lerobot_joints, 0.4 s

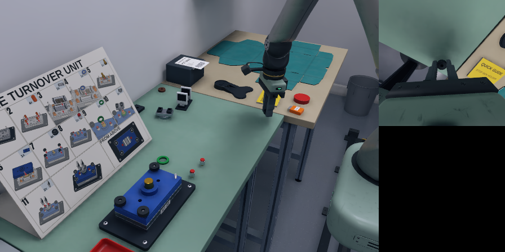R joints 3 26 -27 127 24 31 -85, 394 -174 897, 0 1 -100, 60 -80 -1, 22. Torso joints 536. Base. Camera 157 808 1467, 39 -74 -54, -88 -48 1
{"j1.pos": 2.9, "j2.pos": 26.4, "j3.pos": -27.0, "j4.pos": 127.3, "j5.pos": 23.8, "j6.pos": 31.3, "j7.pos": -84.9, "grip.pos": 20, "t1.pos": 535.7, "forward.pos": 0.0, "left.pos": 0.0, "turn_left.pos": 0.0}

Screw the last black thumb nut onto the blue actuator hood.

{"j1.pos": -4.3, "j2.pos": 21.0, "j3.pos": -18.7, "j4.pos": 129.1, "j5.pos": 12.4, "j6.pos": 32.0, "j7.pos": -97.7, "grip.pos": 0, "t1.pos": 535.7, "forward.pos": 0.0, "left.pos": -0.2, "turn_left.pos": 0.0}
